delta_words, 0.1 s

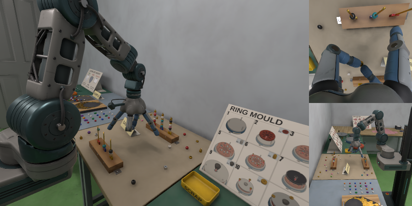R -74 331 595, 0 100 0, 13 -1 99, 6, tips 0 -12 128, 108 0 151, 0 13 127, -107 0 151. Base. Camera 442, 2 31 95, 100 -7 0

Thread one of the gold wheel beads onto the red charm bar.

R left 47 up 28 away 4 ccw 1 close 6t500502499i495500503m500495496r505500503 B500500500
